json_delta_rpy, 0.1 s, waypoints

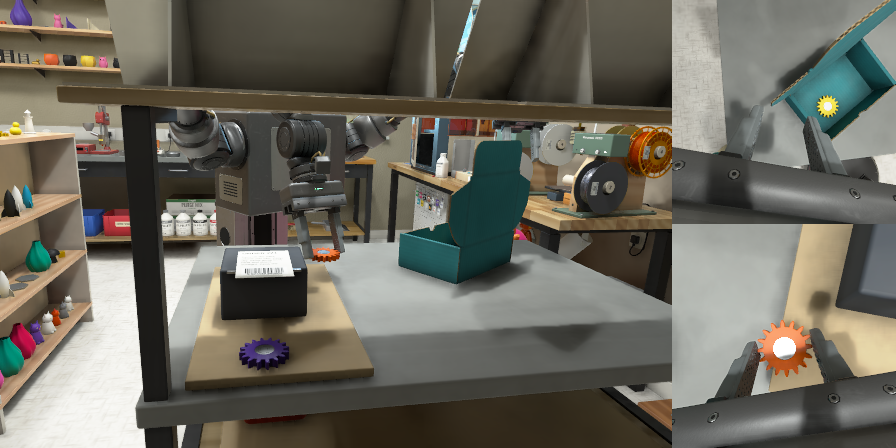R 534 -286 62, 41 -8 -91, -18 -98 0, 55. L 677 167 227, 32 -38 -87, -77 -63 -1, 45. Base. Camera 1087 -806 289, -69 69 -23, 70 71 3

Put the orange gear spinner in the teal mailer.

{"right": {"position": {"x": 33.8, "y": 95.9, "z": 32.1}, "rotation": {"roll": 0.3, "pitch": 0.3, "yaw": 4.2}, "grip": 0.41}, "left": {"position": {"x": 1.0, "y": 0.4, "z": -1.0}, "rotation": {"roll": -0.1, "pitch": 0.0, "yaw": 0.6}}, "base": {"forward": -0.2, "left": 0.0, "turn_left": 0.0}}
